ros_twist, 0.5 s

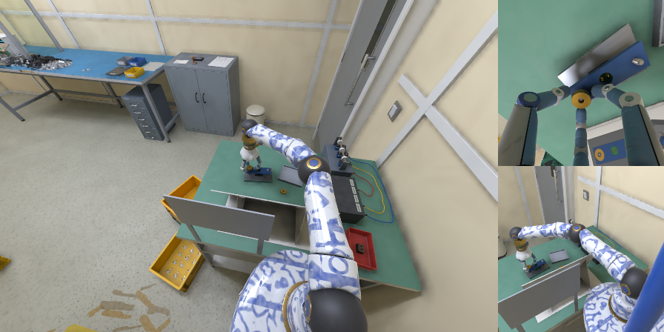R 608 283 71, 0 0 -100, -85 -53 0, 38, tips 0 -27 146, 24 14 147, -23 14 147. Base. Head 11 49. Camera 17 167 767, 65 13 -75, 20 -98 0

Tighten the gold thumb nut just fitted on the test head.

twist: {linear: {x: 0.001, y: 0.000, z: 0.000}, angular: {x: 0.00, y: 0.00, z: -0.14}}
gripper: {position: 0.024}
thumb: {thumb_x: 0.000, thumb_y: 0.014, thumb_z: 0.000}
index: {index_x: -0.012, index_y: -0.009, index_z: 0.001}
middle: {middle_x: 0.015, middle_y: -0.010, middle_z: 0.000}
cmd_vel: {linear: {x: 0.000, y: 0.000}, angular: {z: 0.000}}
head: {pan: 0.00, tilt: 0.00}
